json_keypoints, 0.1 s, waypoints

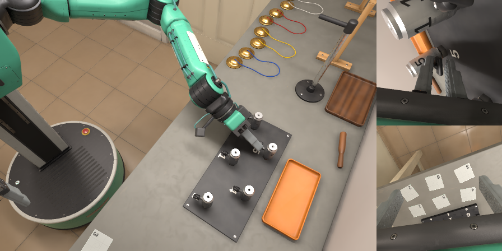R 550 -76 240, 0 0 -100, 0 100 0, 110. L 753 470 40, 84 13 -52, -52 44 -73, 17. Camera 845 105 694, -36 36 -86, 72 70 -1
{"right": {"points": [550.7, -75.3, 359.9, 550.5, -140.6, 240.0, 550.4, -10.6, 239.8]}, "left": {"points": [651.4, 454.9, 102.8, 743.2, 478.1, 26.8, 762.3, 461.8, 53.8]}}

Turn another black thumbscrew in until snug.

{"right": {"points": [551.6, -76.0, 359.9, 551.3, -141.2, 240.0, 551.4, -11.2, 239.8]}, "left": {"points": [651.8, 455.7, 103.6, 746.2, 484.6, 32.9, 760.5, 455.3, 49.5]}}
